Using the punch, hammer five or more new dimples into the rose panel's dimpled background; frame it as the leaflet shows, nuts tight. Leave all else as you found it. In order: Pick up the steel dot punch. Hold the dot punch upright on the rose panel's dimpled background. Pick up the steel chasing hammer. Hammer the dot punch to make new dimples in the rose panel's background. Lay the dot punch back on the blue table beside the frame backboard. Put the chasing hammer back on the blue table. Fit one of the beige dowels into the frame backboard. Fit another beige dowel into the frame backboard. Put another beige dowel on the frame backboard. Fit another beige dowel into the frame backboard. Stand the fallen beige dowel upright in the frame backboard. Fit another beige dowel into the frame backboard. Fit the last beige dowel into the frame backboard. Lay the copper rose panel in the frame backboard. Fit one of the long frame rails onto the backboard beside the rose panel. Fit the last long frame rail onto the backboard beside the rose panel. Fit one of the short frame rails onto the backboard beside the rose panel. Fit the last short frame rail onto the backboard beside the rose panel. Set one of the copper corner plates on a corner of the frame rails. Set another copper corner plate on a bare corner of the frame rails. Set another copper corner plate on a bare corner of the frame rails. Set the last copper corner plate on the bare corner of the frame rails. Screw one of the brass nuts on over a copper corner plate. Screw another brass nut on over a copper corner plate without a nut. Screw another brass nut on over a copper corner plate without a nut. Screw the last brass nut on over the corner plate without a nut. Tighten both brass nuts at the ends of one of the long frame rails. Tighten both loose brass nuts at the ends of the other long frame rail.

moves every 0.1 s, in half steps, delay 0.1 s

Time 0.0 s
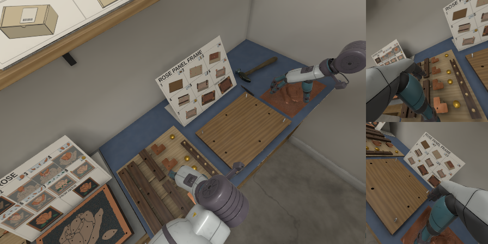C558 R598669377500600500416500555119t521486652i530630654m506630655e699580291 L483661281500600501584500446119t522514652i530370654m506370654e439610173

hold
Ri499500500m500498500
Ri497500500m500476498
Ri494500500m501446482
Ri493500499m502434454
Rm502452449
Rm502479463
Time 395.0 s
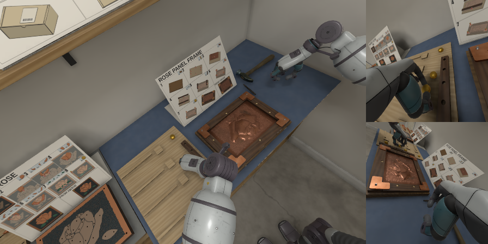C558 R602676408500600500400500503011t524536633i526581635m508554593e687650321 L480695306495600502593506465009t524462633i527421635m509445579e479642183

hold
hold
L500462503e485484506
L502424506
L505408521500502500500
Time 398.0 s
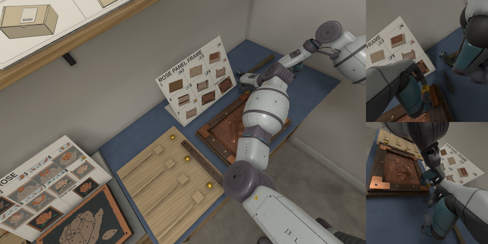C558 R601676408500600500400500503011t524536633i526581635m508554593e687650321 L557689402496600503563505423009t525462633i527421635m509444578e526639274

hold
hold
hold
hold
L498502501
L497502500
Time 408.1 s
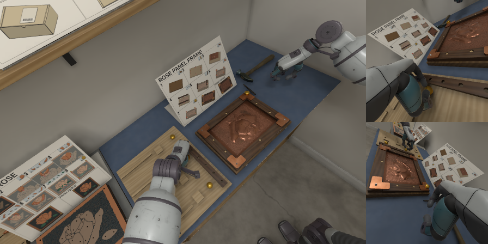C558 R602676408500600500400500503011t524536633i526581635m508554593e687650321 L471695320500600506489506401001t525456631i527425633m509444579e458610183

Lt500500501i500501501m500501504
Lm500501503
Lt500499500m500500502
Li500502500
L499506498t500499500i500501500m500500499
L494508499t500500501m500500499
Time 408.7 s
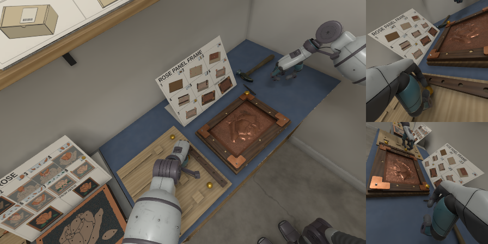C558 R602676408500600500400500503011t524536633i526581635m508554593e687650321 L471695320500600506489506401001t525457632i527425634m509445584e458610183

L490510500i500500501m500500501
L490514500t500501501i500499501m500500503
L491516501m500500504
L493520500m500500503
L493520500t500501501m500500503
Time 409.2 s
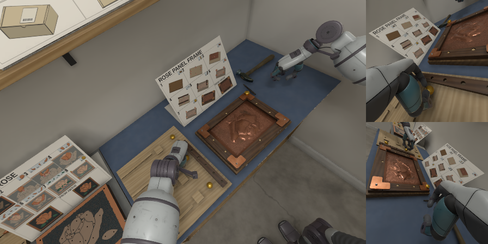C558 R602676408500600500400500503011t524536633i526581635m508554593e687650321 L469697320500600505489505401002t524457633i527424635m509445586e458610184

L490514500t500502501m500500506
L494516499i500499502
L496516498i499499502
Li499499503
hold
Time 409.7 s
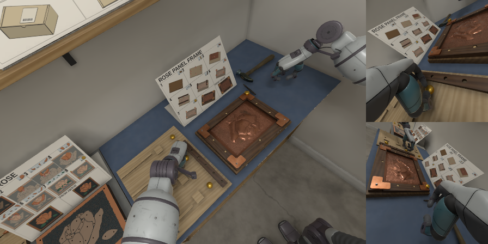C558 R602676408500600500400500503011t524536633i526581635m508554593e687650321 L468698321500600506489506401005t524460633i527425633m509445593e458610184

Li499498504
L495514496t500504500i498493504
L495512496t500509501i497487504
L495508496t500511500i497482503
L498494501t500507500i499491500
L498484501i500499498
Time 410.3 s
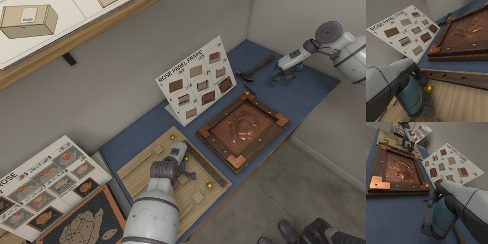C558 R601676409500600500400500503011t524536633i526581635m508554593e687650321 L468698321500600506489506401023t524470634i524410637m509445593e458610184

L502486499i501504498
L503490500500488500500
L504496499500466500500t500499500
L506502498499450498500e526550481
L504500499500444500500
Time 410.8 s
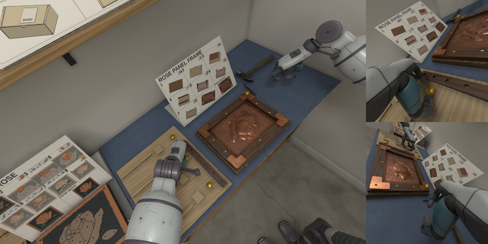C558 R601676408500600500400500503011t524536633i526581635m508554593e687650321 L468696321500600505511505401021t524470634i525413635m509445593e460615181

L503498498500442503500
L504496499500444503500
L506500501501444502500
L506502501500444503500
L506500498500444503500
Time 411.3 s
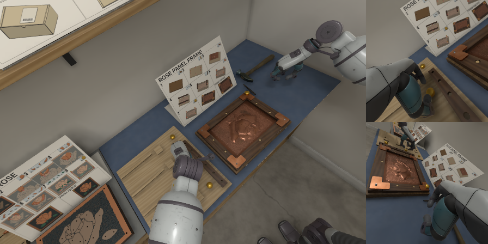C558 R602676408500600500400500503011t524536633i526581635m508554593e687650321 L469695320497600505559505420020t524470634i525413635m509445593e469629182

L507498500498444501500
L506500501498456501500
L503502500498478501500
hold
hold
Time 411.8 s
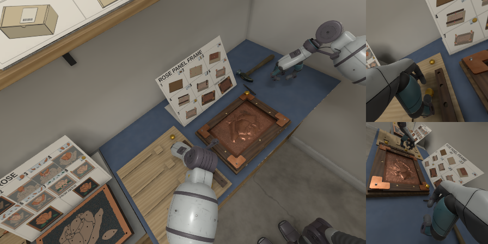C558 R602676408500600500400500503011t524536633i526581635m508554593e687650321 L470695320496600504581505442020t524470634i525413635m509445593e475637188

hold
L502514499498500501500
L502526499
L502530499e503504500
L500522500
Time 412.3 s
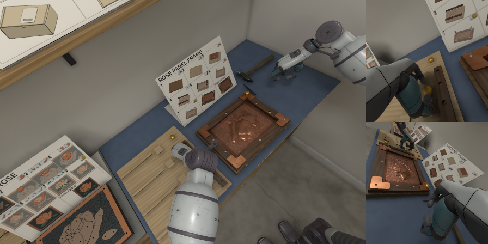C558 R602676408500600500400500503011t524536633i526581635m508554593e687650321 L470699320495600503581505442020t524470634i525413635m509445593e475638188

L499512498
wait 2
Lt500501500
Lt500500501i500502500
L500504500500502503500t500497500i500505500
Lt500493500i501508500
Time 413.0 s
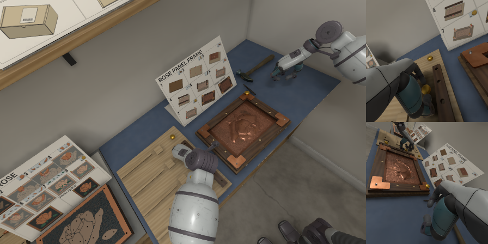C558 R602676408500600500400500503011t524536633i526581635m508554593e687650321 L470700320495600503581505441019t524469633i525415635m509445593e475638188

L497504500500500500500t500490500i501505500
Li501505500
L498504501t500504500i500501499
Lt500503499i500504498m500500498
L500504500t501500498i501506497m500501496
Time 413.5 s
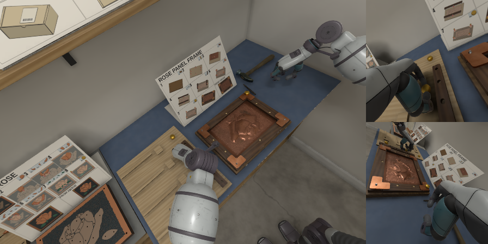C558 R602676408500600500400500503011t524536633i526581635m508554593e687650321 L470700320495600503581506441011t524464632i526420635m509445593e475638188

Lt501497499
Lt501495500i501506499m500500496
Lm500500496
Lt501495499i501507498m500500496
Lm500500496
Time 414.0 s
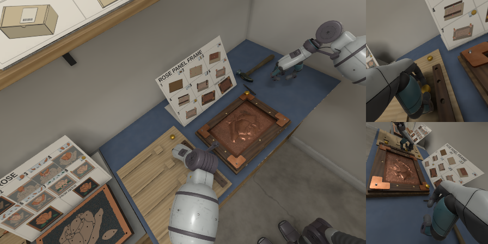C558 R602676408500600500400500503011t524536633i526581635m508554593e687650321 L470701320495600503581506441009t524464632i526423635m509446586e475638188

L500502500m500500496
L500494500
L500486500m500500497
L498476501
L500474500m500499498
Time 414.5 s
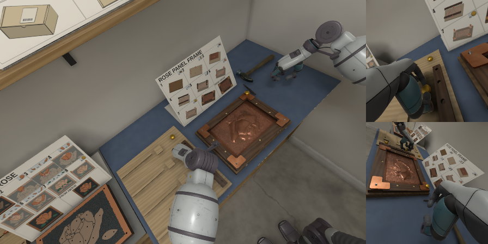C558 R601676408500600500400500503011t524536633i526581635m508554593e687650321 L470699320495600503581506441009t524464633i526423635m509446581e475638188

L502484499
L502494499
L500500500
hold
hold
hold
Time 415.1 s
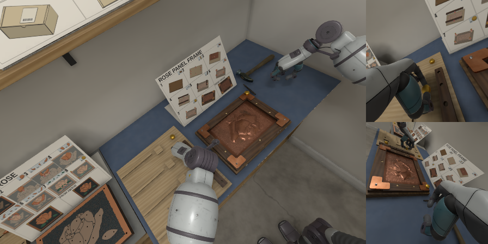C558 R602676408500600500400500503011t524536633i526581635m508554593e687650321 L470696320495600503581506441010t524464633i526423635m509445579e474637188

L500462500
L505424504e480478507
L515406514e481476521
L534414527500502500500e491490539
L560426548500506500500e504506564
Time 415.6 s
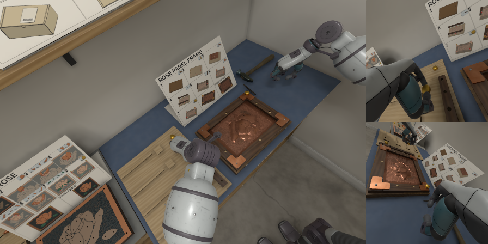C558 R601676408500600500400500503011t524536633i526581635m508554593e687650321 L473678323495600504580507441010t524464633i526423635m509445579e471633192

L583446566497508500500e518518586
L596458574498508501500e529524598
L604464570500508500500e535524598
L609476561500508500500e540524592
L613480556500508500500e545522589
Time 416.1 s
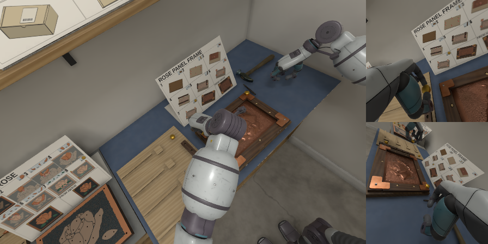C558 R602677408500600500400500503011t524536633i526581635m508554593e687650321 L499667340495600503576506435010t524464633i526423635m509445579e479640216

L617484551500508500500e550520585
L619494544500508500500e553522580
L623502539500508500500e557522575
L622504535500508500500e561522570
L623508529500506500500e565520562
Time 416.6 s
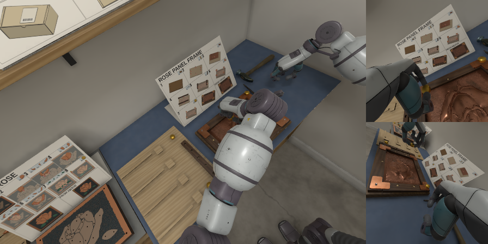C558 R602676408500600500400500503011t524536633i526581635m508554593e687650322 L532665352495600504571506430010t524464633i526423635m509445579e494645238

L625514522500506497500e569522556
L626516517502508499500e568522549
L624524511500508500500e570522545
L625526508500506500500e572520541
L625530505500506500500e576520536
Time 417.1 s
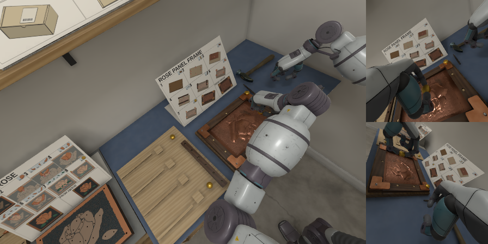C558 R602676408500600500400500503011t524536633i526581635m508554593e687650322 L566671357495600504567506426010t524464633i526423635m509445579e513651251

L623538502500508500500e574522527
L612544500500508497500e570520521
L579548499
L543550498
L519552499
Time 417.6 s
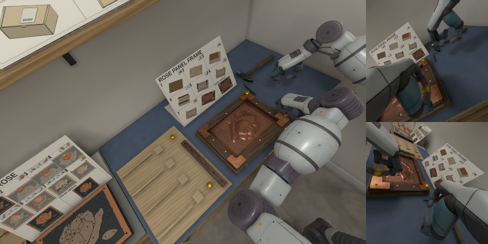C558 R602676408500600500400500503011t524536633i526581635m508554593e687650321 L591683357496600504563506423010t524464633i526423635m509445579e529656255

L507550500
L502532499
hold
hold
hold
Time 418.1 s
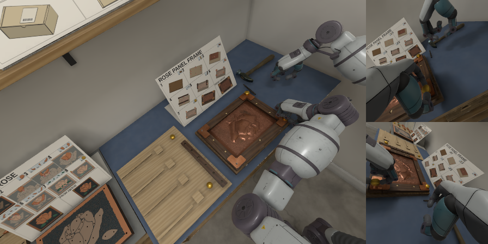C558 R602676408500600500400500503011t524536633i526581635m508554593e687650321 L592690357497600504563505423010t524464633i526423635m509445579e531658253

hold
hold
hold
L498498501
Le495494506
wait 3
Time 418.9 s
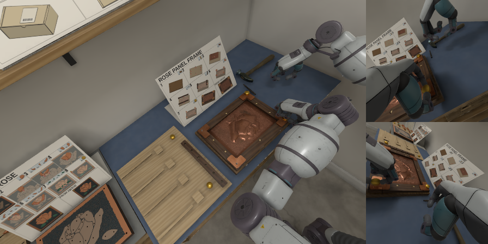C558 R602676408500600500400500503011t524536633i526581635m508554593e687650321 L592690357497600504563505423010t524464633i526423635m509445579e530657254

hold
L498500501
L498502501
L498502501500500503500
L500506500
L501508502500502500500
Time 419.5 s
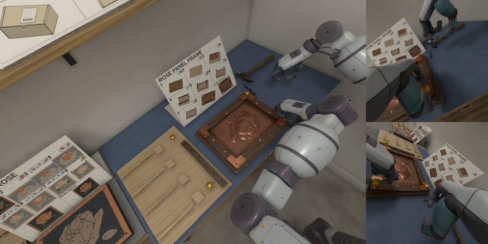C558 R602676408500600500400500503011t524536633i526581635m508554593e687650321 L592690357495600504563506423010t525464633i526423635m509445579e530657254

L500506500500516500500
L498502501500532500500
L498502501499544498500
L500502503499554498500e430474489
L500504503499568498500
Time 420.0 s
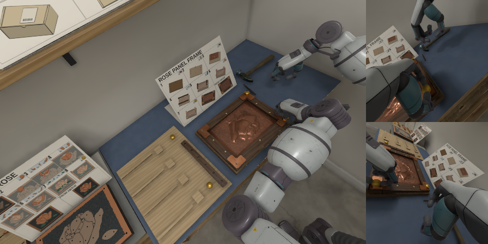C558 R602676408500600500400500503011t524536633i526581635m508554593e687650321 L592691358497600505536506407009t525464632i526423635m509445579e519654252

L500502503499580498500e405448492
L501502502500592497500
L501504502498598497500e405416515
L503504500498592497500
L503502500496582495500
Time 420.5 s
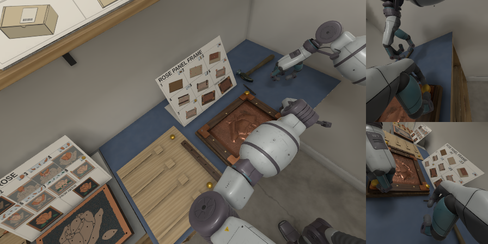C558 R601676408500600500400500503011t524536633i526581635m508554593e687650321 L592691359499600505456504410009t525463632i526423635m509445579e496635255

L503502500496576495500
L500502500498570497500
L500502500498566497500
L502502499498566497500
L502502499499568498500
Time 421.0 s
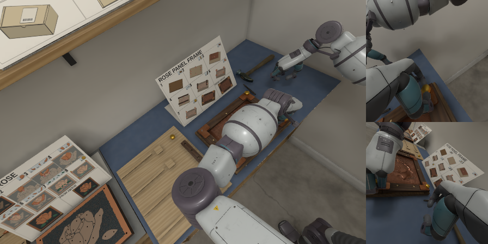C558 R602676408500600500400500503011t524536633i526581635m508554593e687650321 L593691359503600503411504455009t524463632i526422635m509445579e492618267

L502502499499570498500
L502502499497572500500
L502502499497582500500
L503502498497594500500e582482571
L503502498497602500500
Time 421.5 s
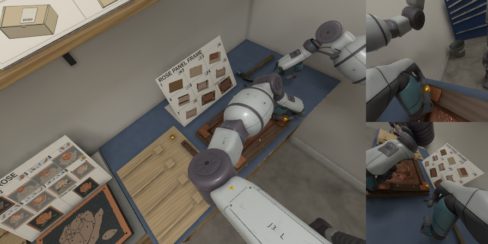C558 R602676408500600500400500503011t524536633i526581635m508554593e687650321 L594691359505600499404505528009t524463632i526422635m509445579e506616281

L502500496498606501500
L502502496498608504500e613462576
L502502496498608504500
L500500497498582504500
L499498498498540504500
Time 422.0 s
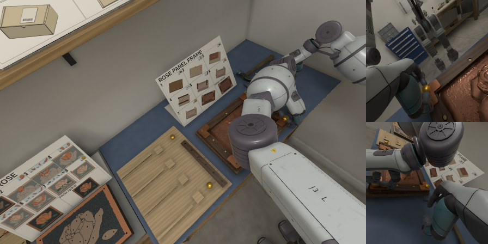C558 R602676408500600500400500503011t524536633i526581635m508554593e687650321 L594691358502600495465506593009t525464632i526423635m509445579e532609298

L499496498501512504500
L499492498
L499490498
hold
Lt501493497i501507498m500499499
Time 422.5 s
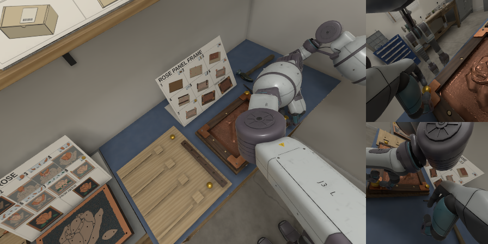C558 R601676408500600500400500503011t524536633i526581635m508554593e687650322 L594689357500600495470505595009t525464633i526423635m509445579e534607299

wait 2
Lt500497499i500503499
L500500500t500500499i500500499m500501501
L500482500t500501500i500499500e492486503
L500456500t500499500i500500499e482474506
L486440491499492496500t501500500i500499500e451478491
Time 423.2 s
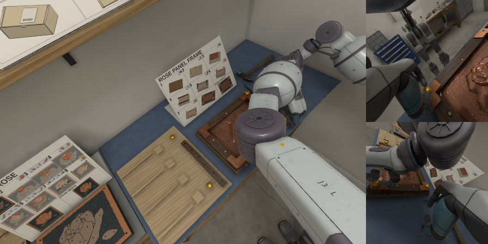C558 R602676408500600500400500503011t524536633i526581635m508554593e687650321 L594687358500600495469505595010t525465633i526423635m509445579e532604299

L462446471496480488500t500503500i500495500m500501506e413494469
L430460455493468483500t500507501i499491501m500501509e379510443
L404472444493458480500t499506501i499492501m500501509e359522415
L394486439493456480500t499503500i499495500m500500507e357528396
L391490439494458485500e371522388
